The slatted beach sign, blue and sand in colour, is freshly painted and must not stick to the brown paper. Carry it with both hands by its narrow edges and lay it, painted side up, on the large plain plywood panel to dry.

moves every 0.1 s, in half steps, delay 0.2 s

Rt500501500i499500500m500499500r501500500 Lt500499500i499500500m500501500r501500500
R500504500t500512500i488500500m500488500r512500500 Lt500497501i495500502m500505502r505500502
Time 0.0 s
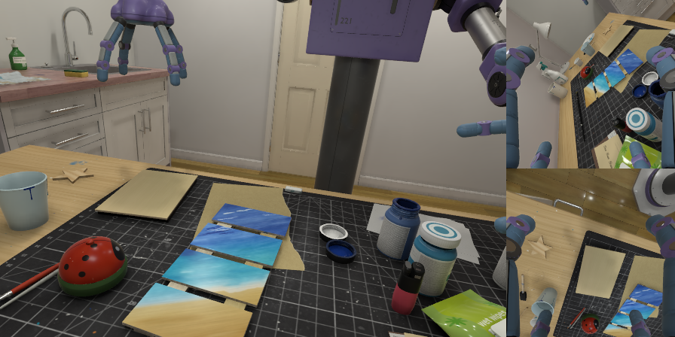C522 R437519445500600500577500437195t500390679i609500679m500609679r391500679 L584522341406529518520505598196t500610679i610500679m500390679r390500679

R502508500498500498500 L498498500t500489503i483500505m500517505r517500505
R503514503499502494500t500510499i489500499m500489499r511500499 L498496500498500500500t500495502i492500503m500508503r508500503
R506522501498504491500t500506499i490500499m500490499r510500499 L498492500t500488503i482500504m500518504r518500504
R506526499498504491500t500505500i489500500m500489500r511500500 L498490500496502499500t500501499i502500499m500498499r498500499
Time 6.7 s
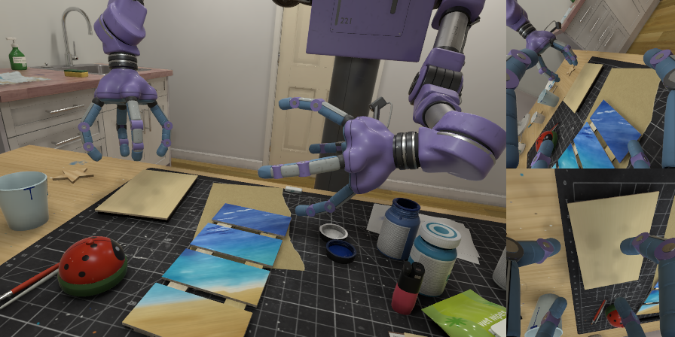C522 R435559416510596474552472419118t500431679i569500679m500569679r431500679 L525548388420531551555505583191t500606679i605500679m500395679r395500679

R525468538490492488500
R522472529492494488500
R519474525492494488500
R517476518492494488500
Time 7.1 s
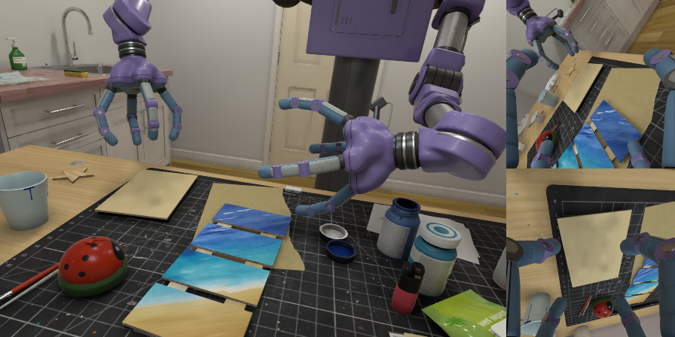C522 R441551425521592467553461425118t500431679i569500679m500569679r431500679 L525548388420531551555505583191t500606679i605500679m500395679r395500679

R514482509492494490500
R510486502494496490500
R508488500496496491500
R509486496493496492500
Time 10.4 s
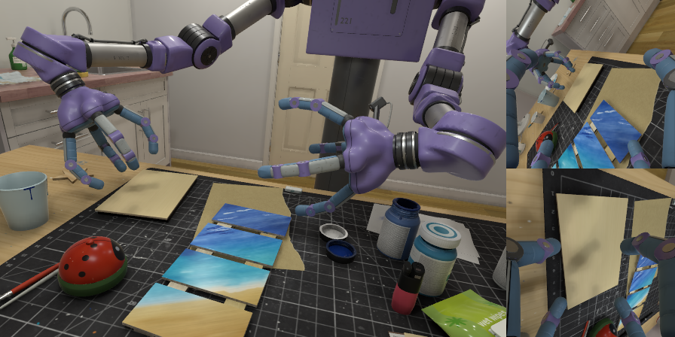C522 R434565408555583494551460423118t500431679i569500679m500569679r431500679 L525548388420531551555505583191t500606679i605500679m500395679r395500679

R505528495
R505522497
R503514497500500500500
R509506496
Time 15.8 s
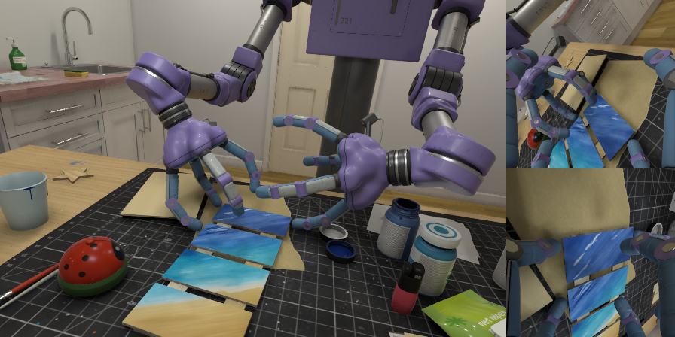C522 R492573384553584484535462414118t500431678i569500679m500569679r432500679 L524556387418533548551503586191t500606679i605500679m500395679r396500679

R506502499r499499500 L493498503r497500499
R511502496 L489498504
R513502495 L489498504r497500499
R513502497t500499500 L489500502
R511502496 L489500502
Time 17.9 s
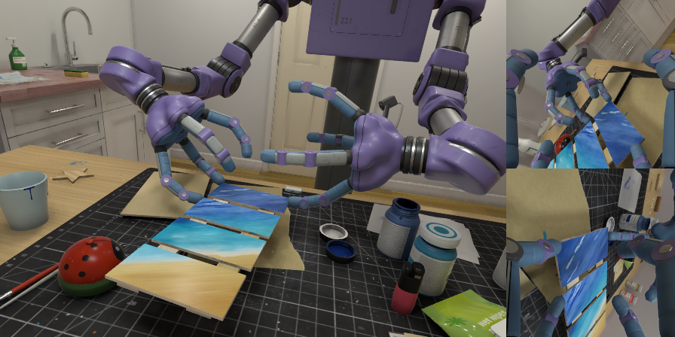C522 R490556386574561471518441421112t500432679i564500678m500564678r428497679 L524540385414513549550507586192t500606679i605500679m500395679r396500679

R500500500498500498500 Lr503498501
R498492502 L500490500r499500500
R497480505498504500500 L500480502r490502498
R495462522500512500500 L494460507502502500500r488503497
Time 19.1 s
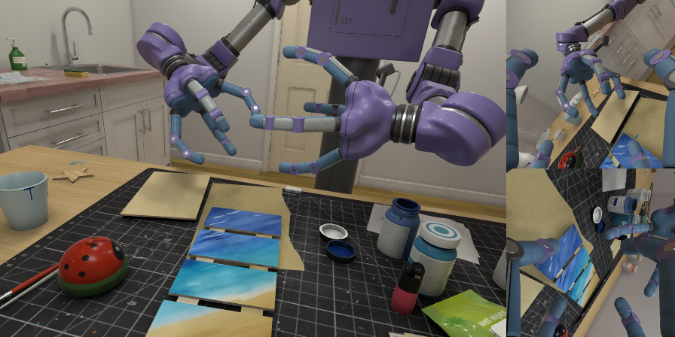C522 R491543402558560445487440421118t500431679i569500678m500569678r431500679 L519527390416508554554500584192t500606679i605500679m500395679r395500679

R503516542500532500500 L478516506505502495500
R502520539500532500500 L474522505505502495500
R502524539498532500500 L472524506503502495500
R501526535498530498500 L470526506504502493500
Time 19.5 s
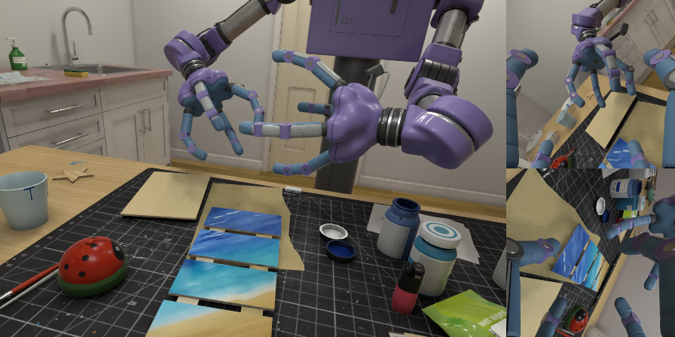C522 R491547411543560433468440426118t500431679i569500678m500569678r431500679 L515530391418509556556495583191t500606679i605500679m500395679r394500679

R500526529500526498500 L471528504
R497532522502522500500 L472534504499502494500
R494538517504520501500 L472540504497502493500
R493542513508516502500 L476544505495500493500
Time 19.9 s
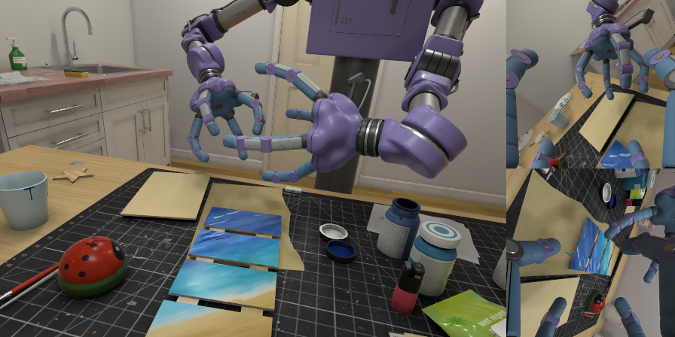C522 R491553418529559425453440435118t500431679i569500678m500569678r431500679 L509536393419511558557491582191t500606679i605500679m500395679r394500679

R492550507516512503500 L481552510490500492500
R494550501520506504500 L487552514485500493500
R496540499516502503500 L490542510489500496500
R498528500510500502500 L494532507495498497500
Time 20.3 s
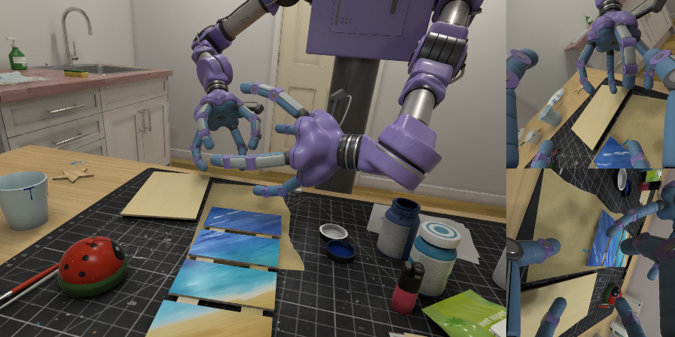C522 R489561420520564426447443437118t500431679i569500678m500569678r431500679 L504545395420517558557491581191t500606679i605500679m500395679r394500679

R500514500 L498516502497498497500
R500506502
hold
hold
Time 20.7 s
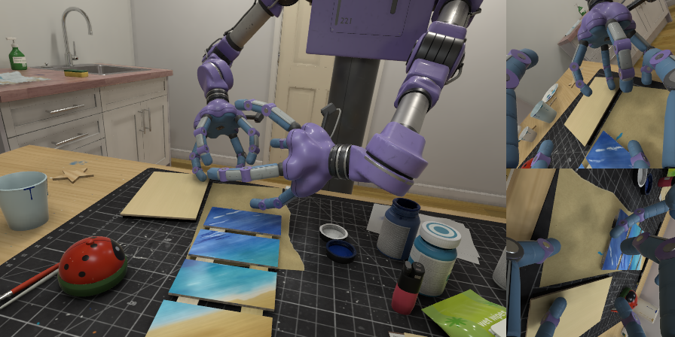C522 R489568420519570431447448433118t500431679i569500678m500569678r432500678 L503552396420522556557495582191t500606679i605500679m500395679r394500679

Rr498499501 L500502500
hold
hold
R500494498 L500498498
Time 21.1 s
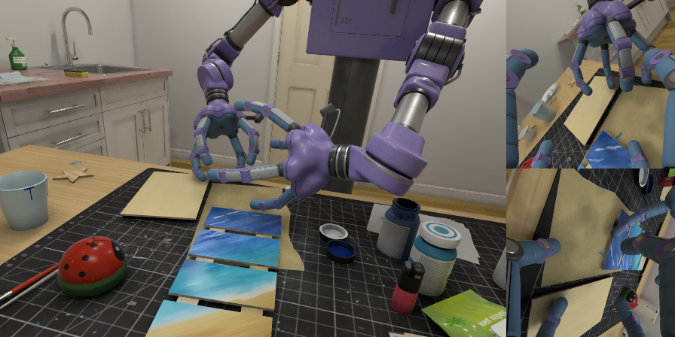C522 R489568421518570431447448433118t500431679i569500678m500569678r433501679 L503552396420522556557495582191t500606679i605500679m500395679r394500679

R499486496r497499500 L500496498
R495468485502496500500 L503492495
R490454469503490503500r500500499 L504488491
R489452448505480507500r501500500 L506482483
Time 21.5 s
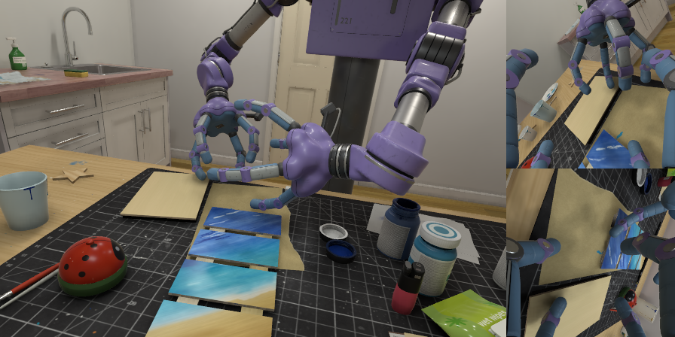C522 R488565419519570432448448432118t500431679i569500678m500569678r430500679 L503551396420522556557495582191t500606679i605500679m500395679r394500679

R492458433505470507500 L508478481500498502500
R495466427505464507500 L513476476498496502500
R498478426505460507500 L520476472498494502500
R500490424502458509500 L526476467496492499500
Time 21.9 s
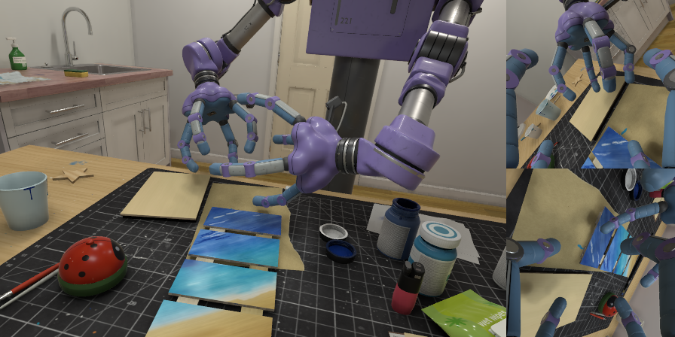C522 R486556407529574439466448421118t500431679i569500678m500569678r431500679 L505547392419522555555496583191t500606679i605500679m500395679r394500679

R500506422504454509500 L536488465496486499500
R500520424507450508500 L546496467495482497500
R501528431509448508500 L548512478495484495500
R500532441509450508500 L540522486495486495500
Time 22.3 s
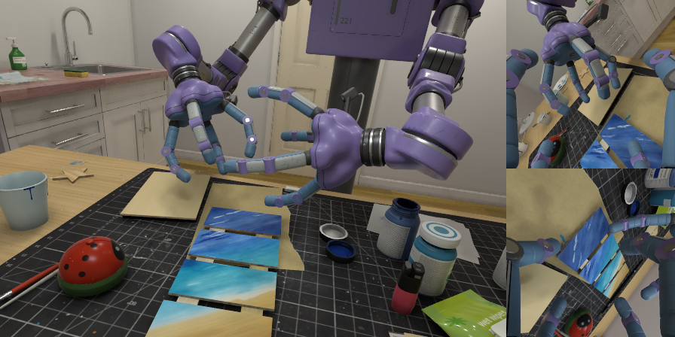C522 R486556391544577455498450413118t500431679i569500678m500569678r431500679 L512544384415525546547498588191t500606679i605500679m500395679r394500679

R503532449509450508500 L528524494497488495500
R503532458510452508500 L519516498497490497500
R500526469511458506500 L512510501497492497500
R500520482509468506500 L505508503498494498500
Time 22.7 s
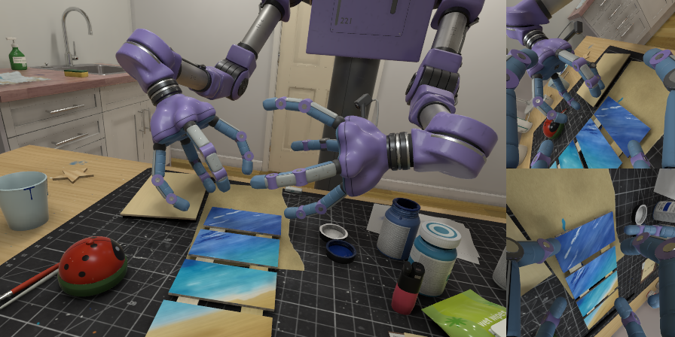C522 R487563380554581479534456417118t500431679i569500678m500569678r431500679 L519548381412530537539500592191t500606679i605500679m500395679r394500679

R500514492505480505500 L502504502
R501508496503492503500
R498502500502498502500 L500500500
hold
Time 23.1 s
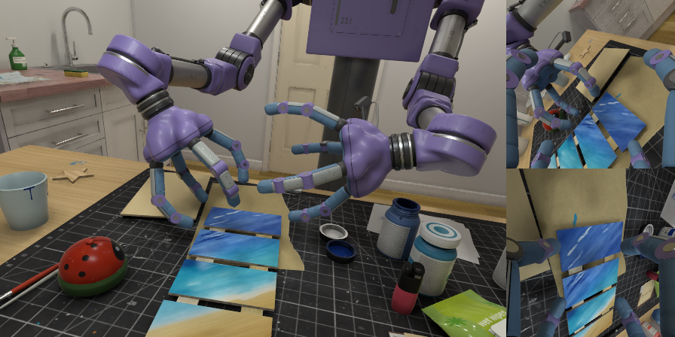C522 R487566378555583493549460423118t500431679i569500678m500569678r431500679 L520549381411531534536500593191t500606679i605500679m500395679r394500679

hold
hold
R502508498506500499500 L502502498
R503514497511500498500 L505506497
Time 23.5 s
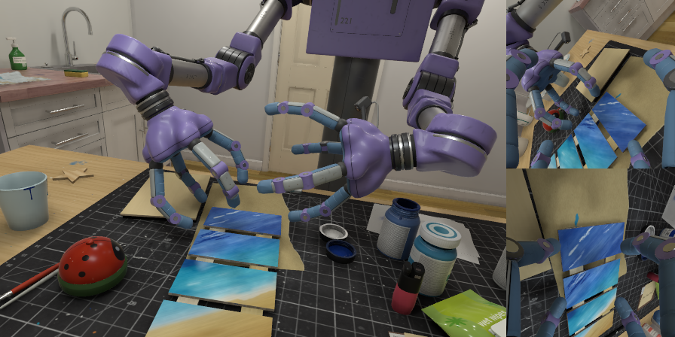C522 R487566378555583493550461423118t500431679i569500678m500569678r431500679 L520549381411531534536500593191t500606679i605500679m500395679r394500679

R504518493513502499500 L507508495502500498500
R503518495511502498500 L507510497
R505514497506500499500 L507514495502502498500
R506510499502496500500 L507516495
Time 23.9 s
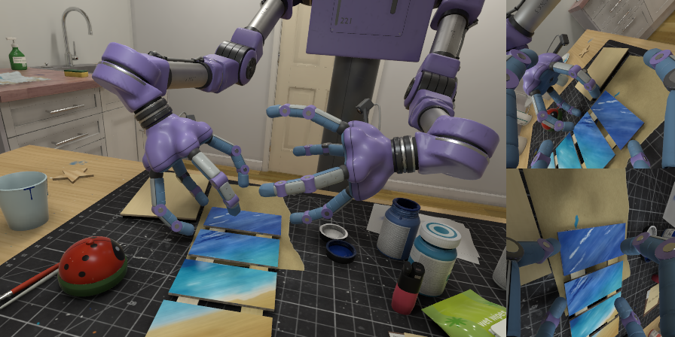C522 R488570377557582499548466419118t500431679i569500678m500569678r431500679 L521551381412531535536499593191t500606679i605500679m500395679r394500679

R512506501500494500500 L505514497500500498500
R516504501498492500500 L504514499
R516504503494492501500 L502514500
R511506504489494502500 L500512500
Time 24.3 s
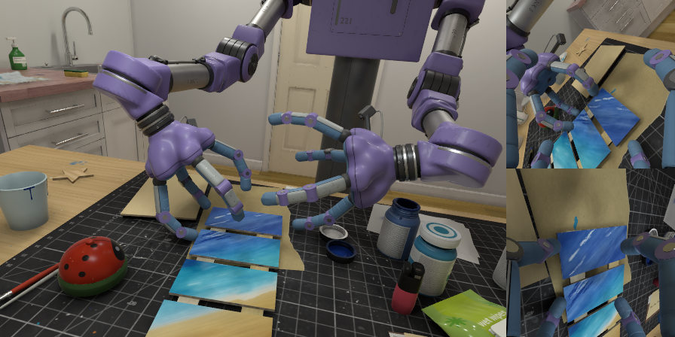C522 R490571377557582502552467421118t500431679i569500678m500569678r431499679 L522554380412532536537497593191t500606679i605500679m500395679r394500679

R505510505489500502500r500501500 L498510500
R499512504490506500500 L500508500
hold
hold
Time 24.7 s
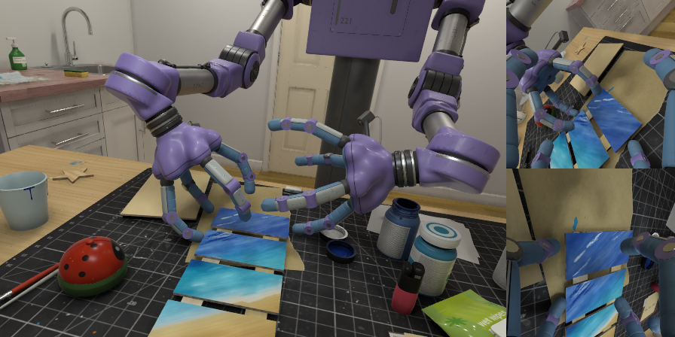C522 R492573377555583497553462424118t500431679i569500678m500569678r432500679 L522556380412532536537498593191t500606679i605500679m500395679r395500679

Lr498501499
hold
R502504500498500500500 L498500500r497501499
R508504500498508500500r499499500 L492500500
R513502499498514498500 L485498501r497501499
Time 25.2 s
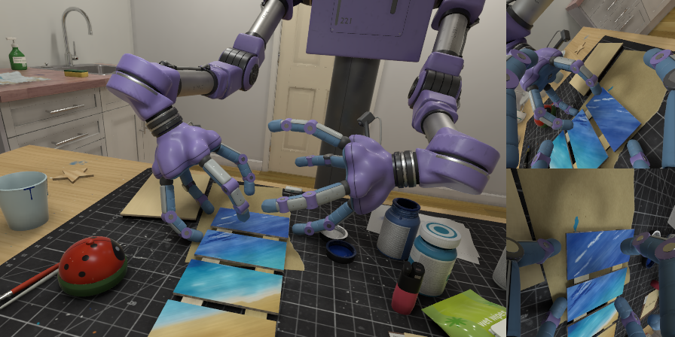C522 R491573378555583495552461424117t500432679i569500678m500569678r432500679 L522556380412532535537498593192t500606679i605500679m500395679r396500679

R515502497500512498500 L484498501r497500499
R513502499t500499501 L486498499r497500499
R511504498 L488500499
R511502498499500496500r501501500 L489500502r499497500
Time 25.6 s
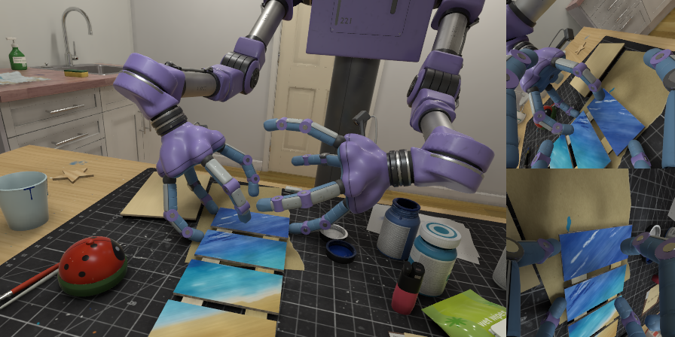C522 R493573377554584491546461420118t500431679i569500678m500569678r430499679 L520556380412533536537497593192t500606679i605500679m500395679r394502678

R507498497498500489500 L496496499500500508500
R502492500496500483500r502502500 L500492498503500515500r500495501
R496484501494500472500 L507484495504500521500r502494501
R489474502491502465500r503503500 L511474496502500527500r504494502
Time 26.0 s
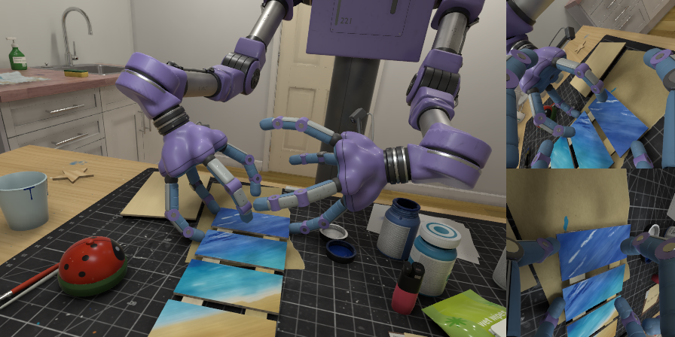C522 R494572377557582491546459421120t500429679i569500678m500569678r429498679 L519555380412532536537497593192t500606679i605500679m500395679r390504677

R485462503491502463500t500503499 L511460498503498531500r508494503
R485454505491502465500r505504500 L508452500503498531500r510496504
R490448506491502474500 L502446500503500525500r512496505
R496452507493502484500t500502500r506504500 L495446503502500519500r515496505
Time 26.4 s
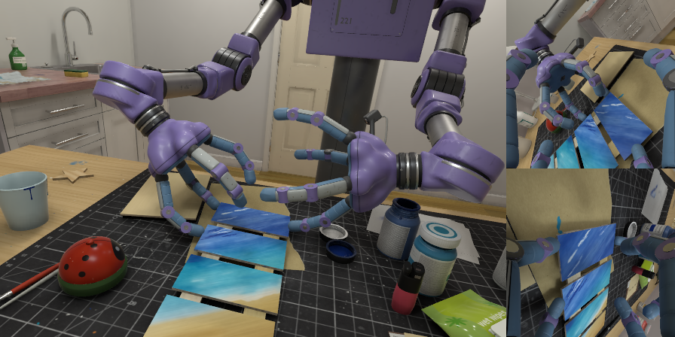C522 R491565378573567486535446423119t500430679i569500678m500569678r428499679 L522549379408517535536500593192t500606679i605500679m500395679r385500676

R503470505t500502500r507503500 L493464505501500515500r517496506
Rr508503500 L493484505r519497506
R506500499t500500501 Lr514497504
Rr508501500
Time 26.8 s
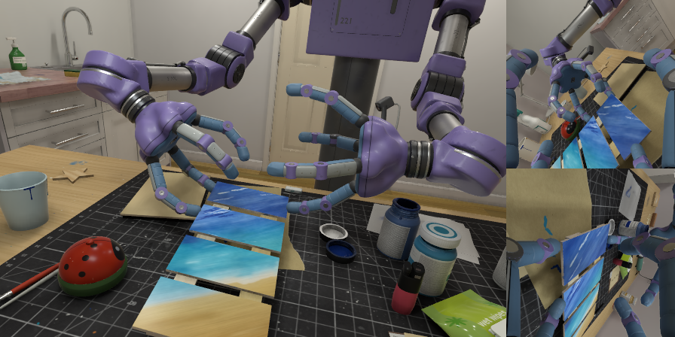C522 R489557379578560482529441425117t500432679i569500678m500569678r429501679 L522540379407509535535502594192t500606679i605500679m500395679r394499679

Rt500499500 Lr505497501
Lr503497500
Rr509500500 Lr501497500
Lr500497500
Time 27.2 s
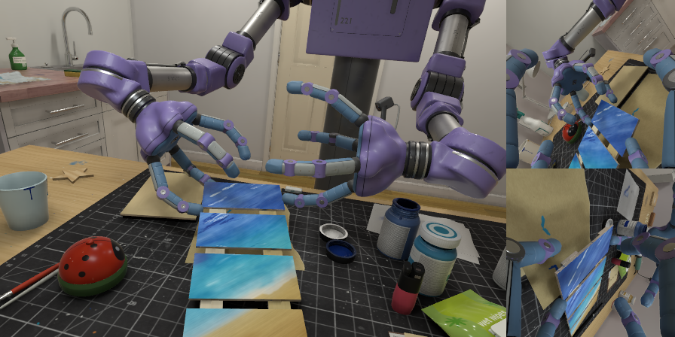C522 R489557379578560482529440425118t500432679i569500678m500569678r429501679 L522540379407508535536502593191t500606679i605500679m500395679r401500681

Lr499497500
Lr498497500
hold
Rr508500499 Lr499496500
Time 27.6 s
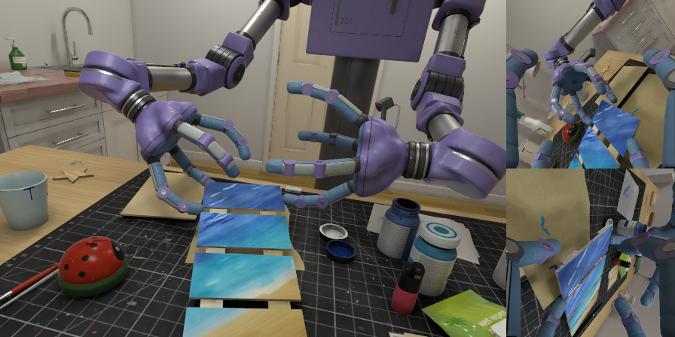C522 R490557379578560482528440425118t500431679i569500678m500569678r431501679 L522540379407508535536502593191t500606679i605500679m500395679r398501680

Lr500496500
hold
hold
hold
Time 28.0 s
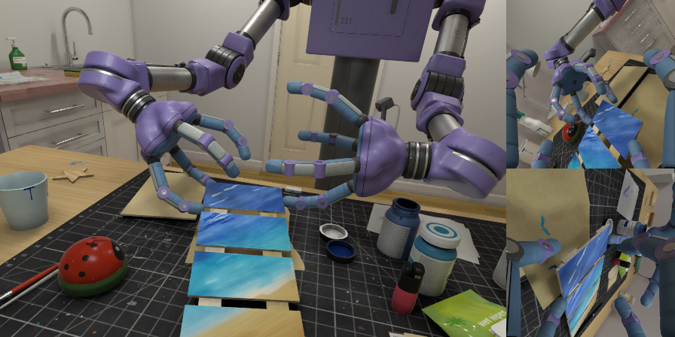C522 R490557379578559482528440425118t500431679i569500678m500569678r432500679 L522540379407508535536502593191t500606679i605500679m500395679r394501679

Rr505501500
Lr503495501
hold
hold
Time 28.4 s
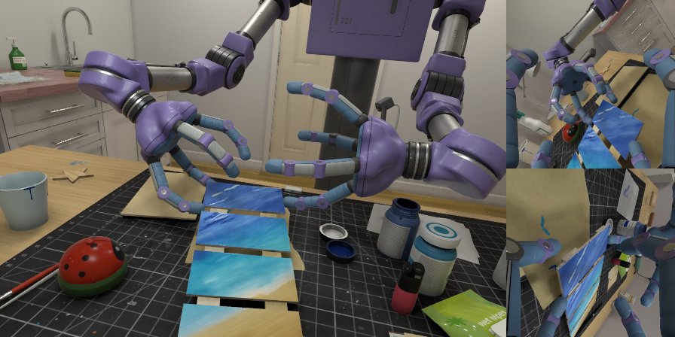C522 R490557379578559482528440425118t500431679i569500678m500569678r432500679 L522540379407508535536502593192t500606679i605500679m500395679r393501679

Rr505501500
hold
Lr504496501
Rr505501500
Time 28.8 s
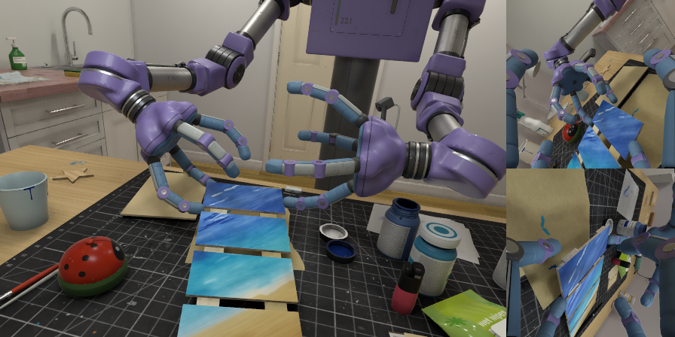C522 R490557379578559482528440425118t500431679i569500678m500569678r432500679 L522540379407508535536502593192t500606679i605500679m500395679r393500679

R504502501500496500500 L498500500
R505506503500492500500r504501500 L500502500
R509512506502490502500 L502506500500500500500
R511516506503486505500 L504512501498500498500
R511520506502484509500 L502518500497500495500r504497501
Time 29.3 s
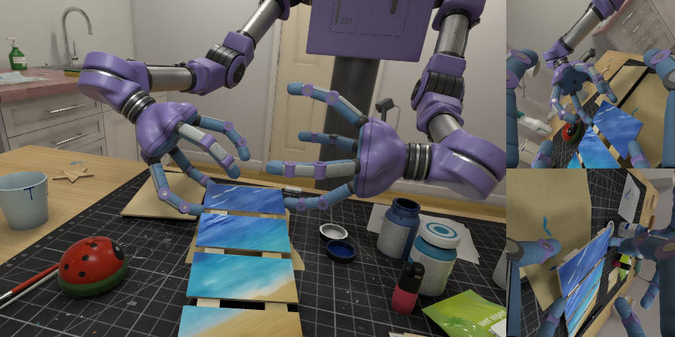C522 R490559380578561485532441426118t500431679i569500678m500569678r431500679 L523541379407509536536501593192t500606679i605500679m500395679r394499679

R513526507503484513500 L500524502497500493500
R515530507504486519500r506501499 L495524503496500489500
R517530506503488523500 L489526502495502485500
R517530506503490525500 L485524501496502483500
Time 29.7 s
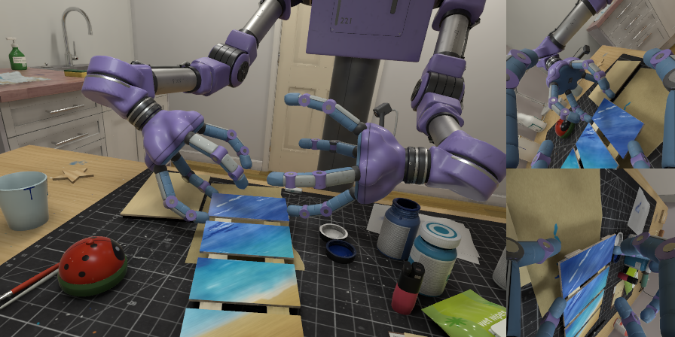C522 R492564382573569495546447429118t500431679i569500678m500569678r431499679 L523547380408516535536500593192t500606679i605500679m500395679r395499679

R518530504503494525500 L485522503496502481500r503498501
R514526501504498521500r505502500 L485520503497500485500
R508520500503500517500r498500500 L489518502496500489500r499501500
R497512495502500511500r495499501 L500514502497500493500r498502500
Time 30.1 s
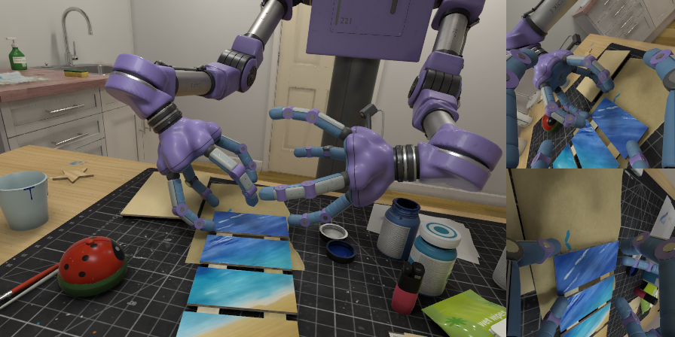C522 R495571382559580500557458430118t500431679i569500678m500569678r436501678 L520552380411529536537497593192t500606679i605500679m500395679r397497679

R486506489505502503500r493498501 L510508502499500496500r497502499
R485504476506504499500r490497502 L513508505r496502499
R491502465502504500500r488497502 L510506510r498501499
R499502465502504500500r492498501 L505508513
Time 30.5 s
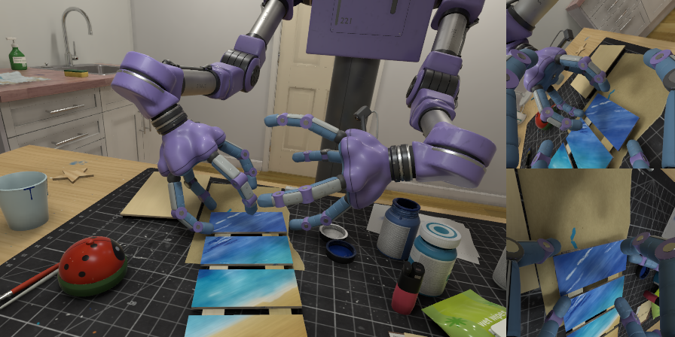C522 R493572381556583500558461428118t500431679i569500678m500569678r439502677 L521554381413533536537497593191t500606679i605500679m500395679r395499679

R502504474504504501500r492499501 L502506511
R501506486 L500506508
Rr492499501
Rr491499501
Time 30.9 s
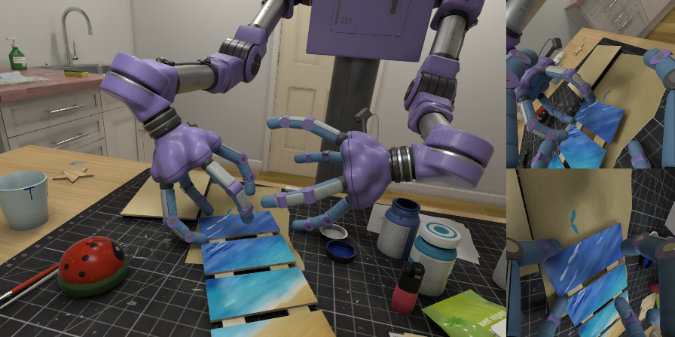C522 R492572374555583500556463426118t500431679i569500678m500569678r435500679 L522556384413533536537497593191t500606679i605500679m500395679r394500679

R502504500r490498500
Rr489498500
R503502505 L502498500
R506500511500498498500r489498501 L502496502500502500500
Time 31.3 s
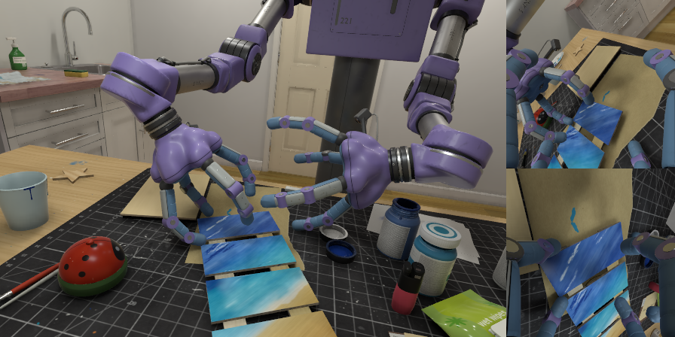C522 R492572374555583500556463426118t500431679i569500678m500569678r433500678 L522556384413533536537497593191t500606679i605500679m500395679r394500679

R508500522498496498500 L505496507500504500500
R512502529 L506498511502506500500
R517504536 L507500514502506502500
R520504541r500497500 L507502514500506502500
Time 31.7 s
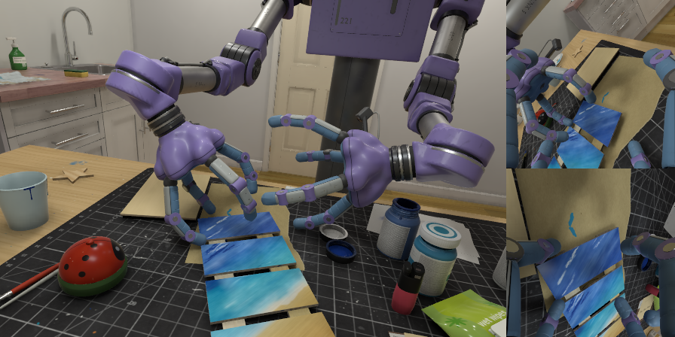C522 R494571377555583499557462428118t500431679i569500678m500569678r424501679 L523555385413532538539497592191t500606679i605500679m500395679r394500679

R518504541r503497500 L507502514500508500500
R514504538r504497500 L505500513
R503504523r505497500 L502500509500504500500
R490502508r505497500 L501500504
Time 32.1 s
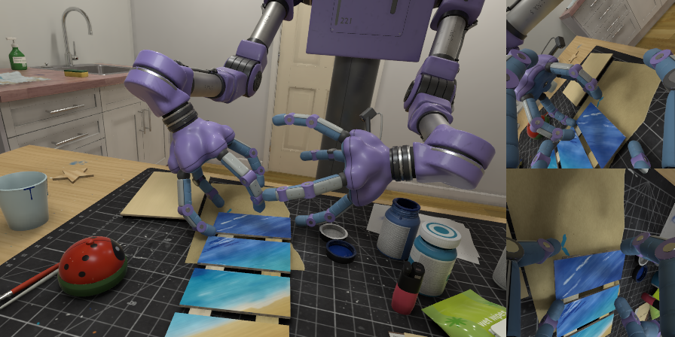C522 R498571385555583499557462428118t500431679i569500678m500569678r425500679 L525555388415532542543497590191t500606679i605500679m500395679r394500679

R482502498
R480502498r502499501
R488502499r501501500
R494500499r501502500
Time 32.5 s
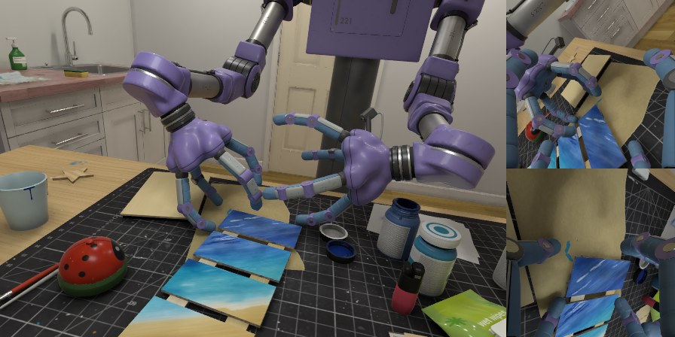C522 R495572386556583500557462427118t500431679i569500678m500569678r430498679 L525555389415532543544497590191t500606679i605500679m500395679r394500679

hold
hold
R498498498500504500500 L503492497
R497498493502508500500 L508484491500498500500
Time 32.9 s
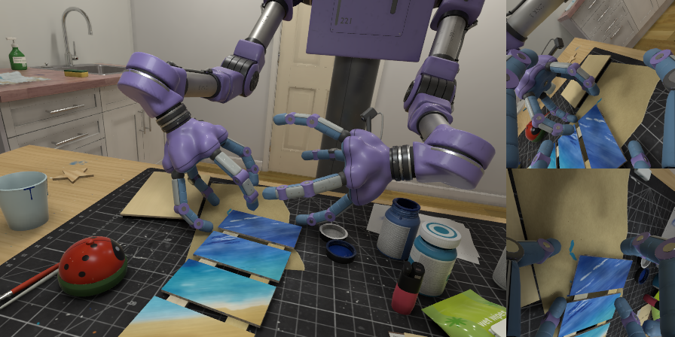C522 R494572386556583500557462427118t500431679i569500678m500569678r431500679 L525555389415532543544497590191t500606679i605500679m500395679r394500679

R497496487502514500500 L510480480498496500500
R498494479502520500500 L511484468498494502500
R500496473502526500500 L506490452498492502500
R502498470502528498500 L502500445498492502500
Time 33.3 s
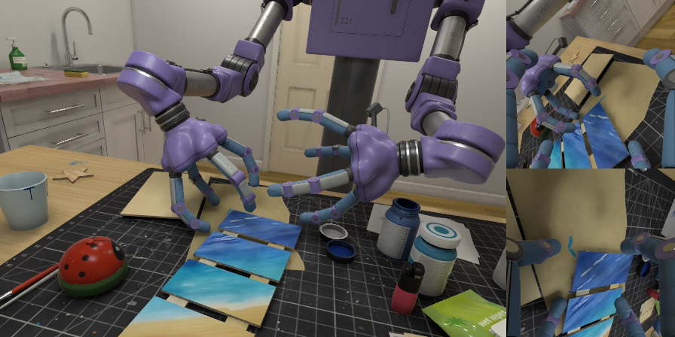C522 R494571383556583496549463421118t500431679i569500678m500569678r431500679 L527552384414532540542498591191t500606679i605500679m500395679r394500679

R504502470502526498500 L496510450498492502500
R504502474502522500500 L492518461498492500500
R504504482502514500500 L491518476498494500500
R504506491500508500500 L494516489498496500500
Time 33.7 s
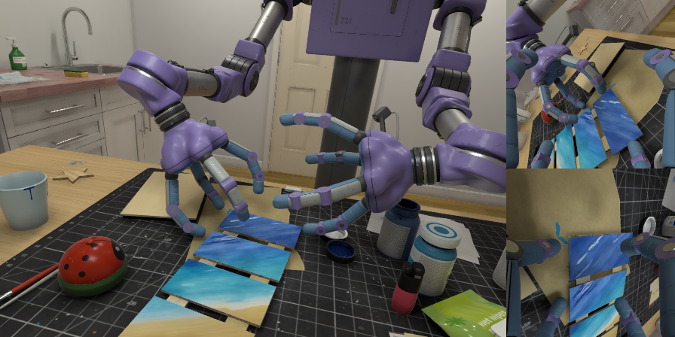C522 R494571376554583487533465413118t500431679i569500678m500569678r431500679 L526553374412531535537499593191t500606679i605500679m500395679r394500679

R503508497 L497514497
R502506500 L500510500
R500504500 L500506500
Rr499500500
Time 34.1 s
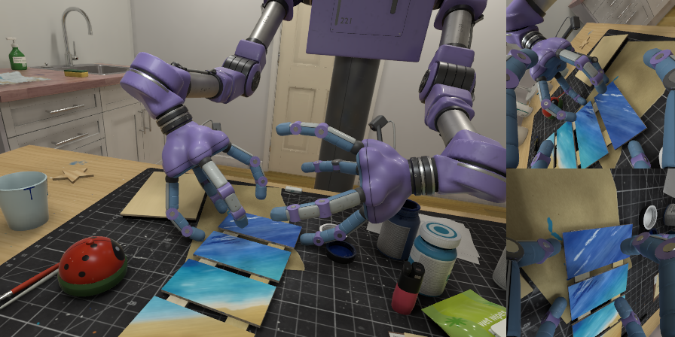C522 R495572375554583485530465411118t500431679i569500678m500569678r432500679 L525556372411532534535500594191t500606679i605500679m500395679r394500679

Lr499500500
Rr498500500
R502502500 L498500502r498500500
R509502498500500500500 L491498502
R513500497498502500500 L485498505r497500500
R515500495r498500501 L484498507r498500499
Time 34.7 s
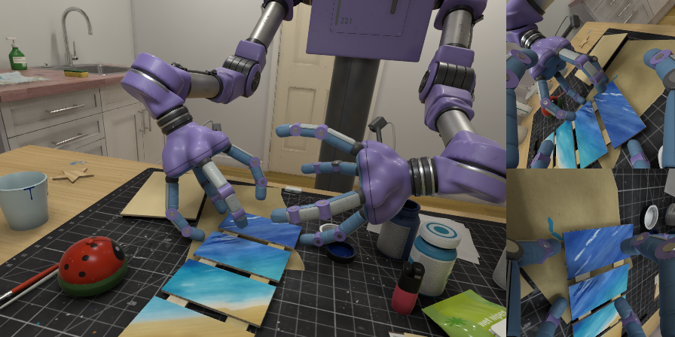C522 R495572375554583485530465411118t500431679i569500678m500569678r432500678 L525556372411532533535500594191t500606679i605500679m500395679r396500679

R513502497r498500501 L484500507r498500499
R513502497 L485502505
R513504497 L487502505
Rr500503500 L489504506r501499501
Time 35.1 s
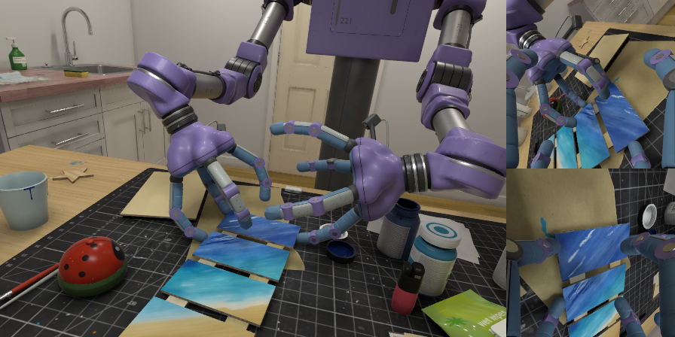C522 R497572374552584484530464412119t500430679i569500678m500569678r430498679 L522556373412534533535500594191t500606679i605500679m500395679r392501678

Rt500503500 L490504506r502498501
Rr501504500 Lr503498502
Rt500504500r501505501
R511502498r502505501 Lr503497502
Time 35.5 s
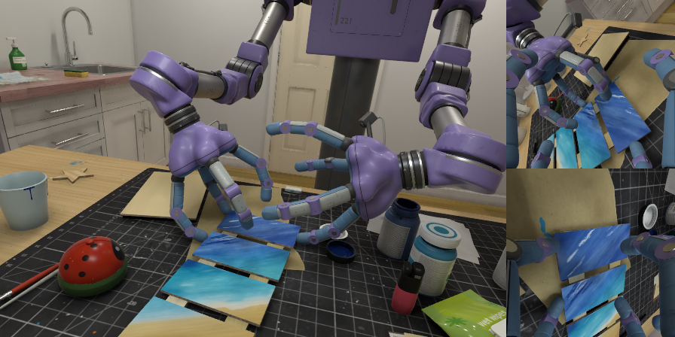C522 R497572374552584484530465412120t500429679i569500678m500569678r429498678 L522556373412535533535500594192t500606679i605500679m500395679r392501678

R509498498496502489500t500505500 L495498503503500513500r504497502
R506492499494502482500r502505501 L500492500506500518500
R502482500491502476500r503506501 L505484497509500524500r505497502
R498472502486502468500t500505500 L511472494510500531500r507497503
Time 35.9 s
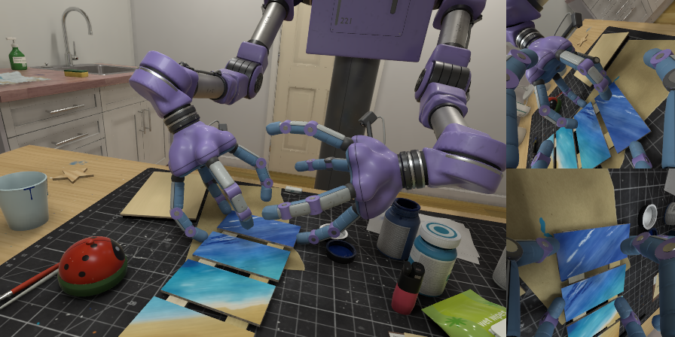C522 R497572374554583483529463412120t500429679i569500678m500569678r429498679 L522555373412533533535500594192t500606679i605500679m500395679r391501678

R497460503485504466500t500505500r505505500 L514456493509500533500r511498504
R497450505484506468500 L512444492509500533500r515498505
R501446506487506477500r507505499 L507442497511500527500r518499506
R507452506491504486500r508505499 L499448504508502522500r519499506
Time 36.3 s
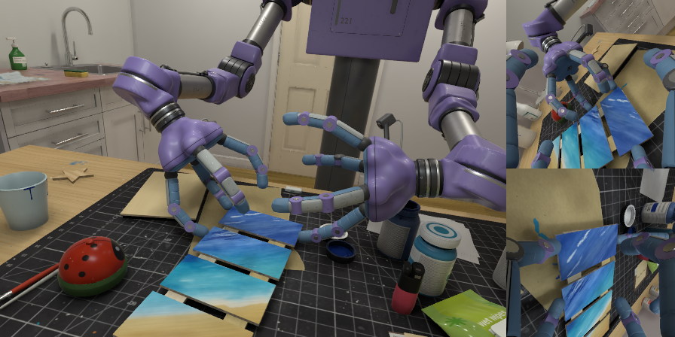C522 R495565375568569475520450415117t500432679i569500678m500569678r427500680 L526548370408518534535500594192t500606679i605500679m500395679r384499676

R512468501 L494466507r520500506
R513488497495502493500t500503500r509505499 L490482506503500513500r521500506
R511496496 Lr520500506
Rt500503500r509504499 Lr520501506
